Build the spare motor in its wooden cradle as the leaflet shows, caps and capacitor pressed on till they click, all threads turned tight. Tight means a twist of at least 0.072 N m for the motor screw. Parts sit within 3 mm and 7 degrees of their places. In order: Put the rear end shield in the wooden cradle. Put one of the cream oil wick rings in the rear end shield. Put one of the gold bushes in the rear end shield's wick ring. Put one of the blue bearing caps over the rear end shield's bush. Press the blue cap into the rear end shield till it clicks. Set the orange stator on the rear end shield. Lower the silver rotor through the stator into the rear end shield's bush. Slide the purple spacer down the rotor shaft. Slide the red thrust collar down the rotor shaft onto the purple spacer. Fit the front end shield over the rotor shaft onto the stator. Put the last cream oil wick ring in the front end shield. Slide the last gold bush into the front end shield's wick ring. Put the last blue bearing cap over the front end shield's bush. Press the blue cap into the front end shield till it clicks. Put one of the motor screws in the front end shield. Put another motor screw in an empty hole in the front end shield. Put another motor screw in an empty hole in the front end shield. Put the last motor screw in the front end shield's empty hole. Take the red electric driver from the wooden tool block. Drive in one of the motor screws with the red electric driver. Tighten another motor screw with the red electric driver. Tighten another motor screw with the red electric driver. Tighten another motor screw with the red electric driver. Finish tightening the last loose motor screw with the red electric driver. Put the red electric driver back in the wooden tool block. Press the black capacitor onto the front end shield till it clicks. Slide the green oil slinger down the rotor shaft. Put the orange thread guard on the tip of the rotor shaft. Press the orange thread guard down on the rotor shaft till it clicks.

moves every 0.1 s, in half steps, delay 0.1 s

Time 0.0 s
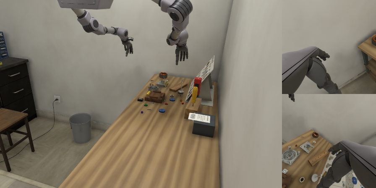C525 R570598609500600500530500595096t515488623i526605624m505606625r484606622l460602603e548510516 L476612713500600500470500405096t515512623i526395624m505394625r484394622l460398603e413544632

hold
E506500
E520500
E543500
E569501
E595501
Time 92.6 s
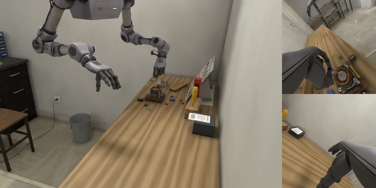C525 R466594469525593475585466460096t515488623i526605624m505606625r484606622l460602603e368561538 L533624594503600501531498595003t515467608i522442609m505456566r488459559l473461554e477564662

L500536500
L500548500
L500562500
L500570500
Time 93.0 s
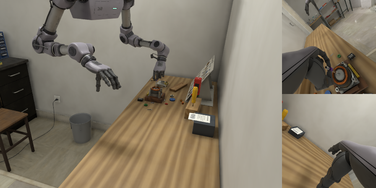C525 R466594469525593475585466460096t515488623i526605624m505606625r484606622l460602603e368561538 L532633593503600500531499595003t515467608i522442609m505456566r488459559l473461554e474567656

L500556500
L500534500
L502518501
L500510500
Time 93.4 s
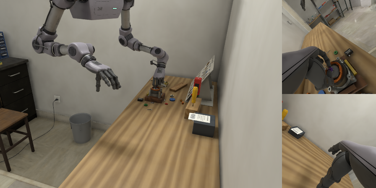C525 R466594469525593475585466460096t515488623i526605624m505606625r484606622l460602603e368561538 L532643593503600500531499595003t515467608i522442609m505456566r488459559l473461554e474569652

L500504500
hold
hold
hold
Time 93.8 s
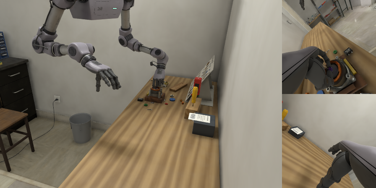C525 R466594469525593475585466460096t515488623i526605624m505606625r484606622l460602603e368561538 L532644593503600500531498595003t515467608i522442609m505456566r488459559l473461554e474570651

Lt500498499i500502499
L500500500500502500500t499500500i500501500
Lt500501500i500499500
hold
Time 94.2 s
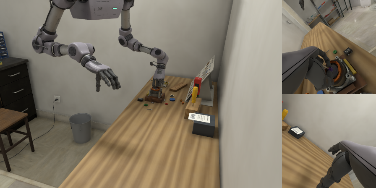C525 R466594469525593475585466460096t515488623i526605624m505606625r484606622l460602603e368561538 L532644594504600501531498595004t515468608i522442610m505456566r488459559l473461554e474570651

Lt501501500i500498500
L500498500t500502500
L501478498t500505500i500495500
L506462494t500508500i501491500m500501504r500501503l500501503
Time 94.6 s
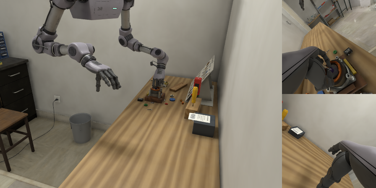C525 R466594469525593475585466460096t515488623i526605624m505606625r484606622l460602603e368561538 L532644593503600501531498595007t515470608i522440610m505456566r488459559l473461554e474570651

L524474478t500505500m500501505r500501505l500501504
L543504457499500502500m500500506r500501505l500501504
L556530441m500500504l500500503
L557544439499498504500r500500502
